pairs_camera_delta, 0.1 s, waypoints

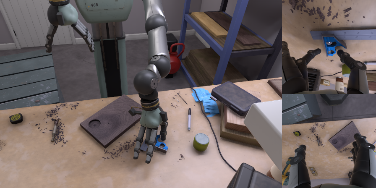R -249 -168 712, -1 76 65, 98 -11 14, 126, tips 0 -75 145, 23 74 147, 0 74 147, -23 74 147. L 63 172 723, 21 89 40, 58 -44 69, 44, tips 0 32 145, 23 -103 129, 0 -30 147, -23 -99 132. Camera 632, 0 -76 -65

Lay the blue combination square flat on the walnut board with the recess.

R: position x=+0 y=-1 z=+0 rotation rx=-0.1 ry=+0.0 rz=+0.0 | L: position x=+0 y=+12 z=+11 rotation rx=-0.2 ry=+0.4 rz=+0.3 grip=-1 thumb thumb_x=+0 thumb_y=+0 thumb_z=+0 index index_x=+0 index_y=-1 index_z=+1 middle middle_x=+0 middle_y=+0 middle_z=+0 ring ring_x=+0 ring_y=-4 ring_z=-3
